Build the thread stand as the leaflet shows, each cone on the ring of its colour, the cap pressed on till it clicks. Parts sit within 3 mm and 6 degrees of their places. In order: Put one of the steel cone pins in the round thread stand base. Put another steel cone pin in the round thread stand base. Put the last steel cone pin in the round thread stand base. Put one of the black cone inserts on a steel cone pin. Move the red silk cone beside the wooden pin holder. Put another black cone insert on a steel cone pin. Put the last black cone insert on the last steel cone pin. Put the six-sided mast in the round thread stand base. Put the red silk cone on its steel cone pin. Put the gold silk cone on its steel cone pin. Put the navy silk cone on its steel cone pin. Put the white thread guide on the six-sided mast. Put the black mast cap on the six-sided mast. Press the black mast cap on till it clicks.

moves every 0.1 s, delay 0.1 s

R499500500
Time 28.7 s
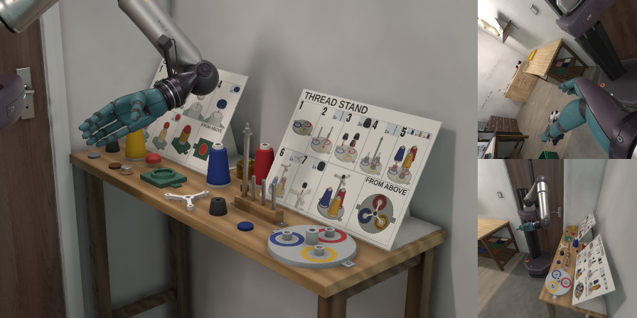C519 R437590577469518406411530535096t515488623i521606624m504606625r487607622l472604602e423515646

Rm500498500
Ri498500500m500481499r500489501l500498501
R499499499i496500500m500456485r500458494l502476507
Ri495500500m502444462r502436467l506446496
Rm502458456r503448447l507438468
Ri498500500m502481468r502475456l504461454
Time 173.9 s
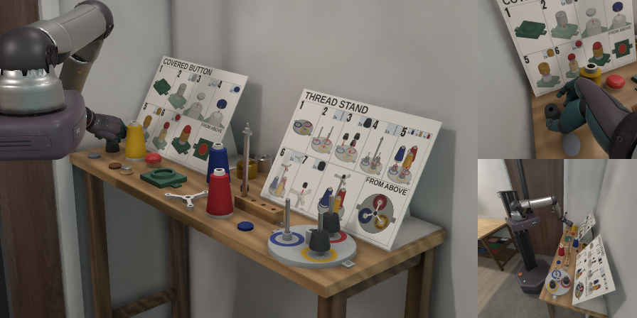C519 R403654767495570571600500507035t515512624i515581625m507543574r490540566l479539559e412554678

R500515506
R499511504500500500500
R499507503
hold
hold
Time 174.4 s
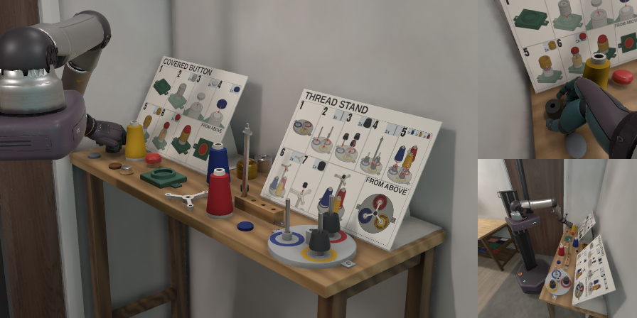C519 R403660770495570571600500508035t515512624i515581625m507543574r490540566l479539559e410560678

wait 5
Rt500505500i500495500
hold
Rt500505500i500495500
Rt500504500i500495500
Rt500504500i500495500
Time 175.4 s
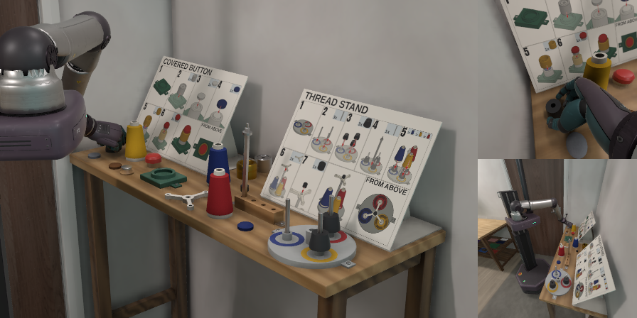C519 R403660770494570571600500508028t515517624i515576625m507543574r490540566l479539559e409561678

Rt500504500i500495500
Rt500504500i500495500
Rt500504500i500495500
Rt500503499i500497499m500500499
Rt501507499i501494499m500500497r500500497l500500498
Rl501500497
Rt501508499i501493499m500500497
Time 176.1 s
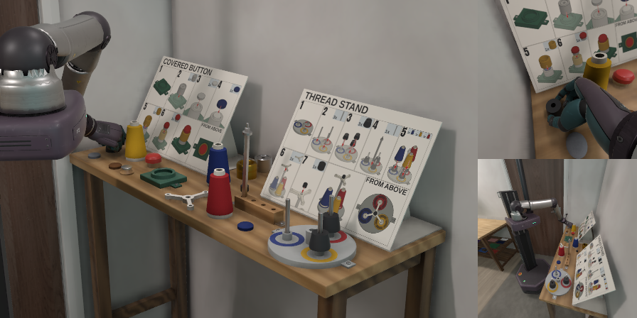C519 R403660770494570571600500508021t515521624i515570625m507544573r490540566l478539559e409561678

Ri500492499m500500497r500500497l501501498
Rm500500497l500500498
Rm500500497r500500497l500500498
hold
Rt500508499i501492498m500500497r500501497l500501498
R500493499
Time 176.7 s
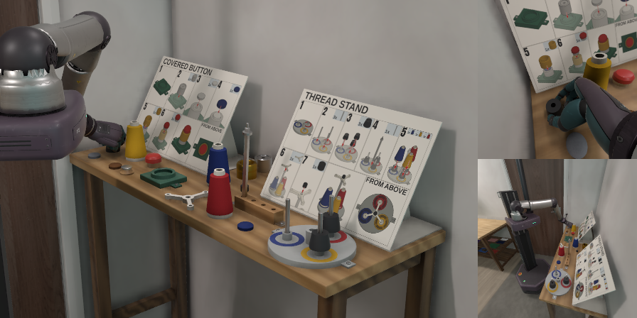C519 R403660770495570571600500508020t515522624i515570626m507544568r491540560l479540554e409561678

R500481499
R500466499m500501498r499501499l500501499
R500454499
R500445498
R502436496
